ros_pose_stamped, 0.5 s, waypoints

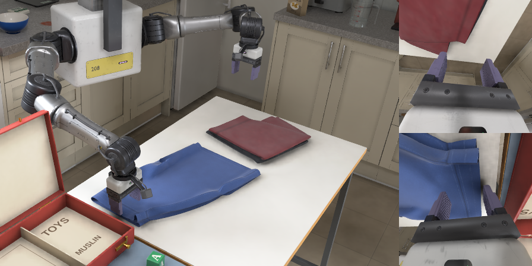R 678 -319 39, -2 8 -100, 23 -97 -9, 67. L 484 330 229, 0 0 -100, -97 -26 0, 71. Base. Camera 1677 -999 969, -63 60 -50, 65 76 8
right_pose: {position: {x: 0.6781, y: -0.3194, z: 0.0390}, orientation: {x: -0.992, y: -0.118, z: 0.005, w: 0.043}}
right_gripper: {position: 0.0673}
left_pose: {position: {x: 0.4839, y: 0.3304, z: 0.2293}, orientation: {x: -0.792, y: 0.610, z: 0.000, w: 0.000}}
left_gripper: {position: 0.0707}
base: {forward: 0.0000, left: 0.0000, turn_left: 0.000}

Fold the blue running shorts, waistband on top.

right_pose: {position: {x: 0.6789, y: -0.3198, z: 0.0154}, orientation: {x: -0.992, y: -0.118, z: 0.003, w: 0.036}}
base: {forward: -0.0001, left: 0.0001, turn_left: 0.000}
